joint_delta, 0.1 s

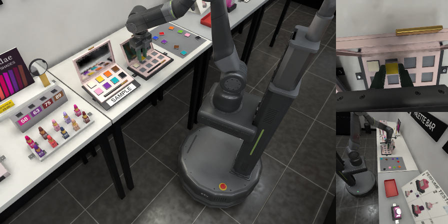R joints -13 29 87 0 64 27, 530 42 905, 0 0 -100, -23 -97 0, 28. Torso joints 353. Camera -49 921 1708, 28 -58 -77, -89 -45 1

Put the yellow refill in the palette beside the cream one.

R500505504500492505498
